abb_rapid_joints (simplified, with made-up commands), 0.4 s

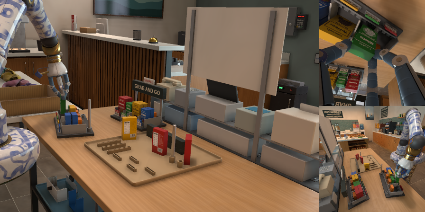R joints -39 32 13 93 -21 52 -13, 432 361 144, 19 -4 -98, 25 97 1, 27, tips 0 -47 147, 7 6 147, -7 5 148. Torso joints 536. Base. Camera -60 -1055 491, 57 78 -25, 81 -58 5
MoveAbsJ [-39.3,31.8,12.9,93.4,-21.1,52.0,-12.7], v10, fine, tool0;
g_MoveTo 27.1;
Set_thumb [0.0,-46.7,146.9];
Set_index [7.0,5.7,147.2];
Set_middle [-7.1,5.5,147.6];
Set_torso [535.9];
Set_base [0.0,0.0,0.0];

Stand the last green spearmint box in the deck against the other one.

MoveAbsJ [-41.0,34.9,11.2,93.2,-23.8,50.9,-10.6], v80, fine, tool0;
g_MoveTo 12.2;
Set_thumb [0.0,-29.0,143.9];
Set_index [-0.7,-4.9,140.8];
Set_middle [0.6,-5.1,141.7];
